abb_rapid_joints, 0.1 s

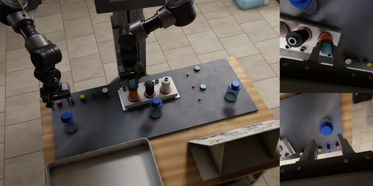R joints 108 37 -126 82 -67 17 -52, 588 -377 209, 0 0 -100, 11 -99 0, 59. L joints 95 -11 -112 85 -69 0 13, 486 -56 144, 12 1 -99, 10 -99 0, 31. Torso joints 855. Base. Camera 1305 -131 1200, -59 8 -81, 16 99 -3
T_ROB_R: MoveAbsJ [107.5,36.9,-125.9,81.7,-67.1,17.4,-52.2], vmax, fine, tool0;
T_ROB_R: g_MoveTo 58.7;
T_ROB_L: MoveAbsJ [95.2,-11.1,-111.8,85.3,-69.0,0.1,12.6], vmax, fine, tool0;
T_ROB_L: g_MoveTo 30.6;
Set_torso [855.4];
Set_base [0.0,0.0,0.0];

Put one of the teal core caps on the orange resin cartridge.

T_ROB_L: MoveAbsJ [95.1,-11.1,-111.8,85.2,-69.0,0.1,12.5], vmax, fine, tool0;
T_ROB_L: g_MoveTo 44.6;
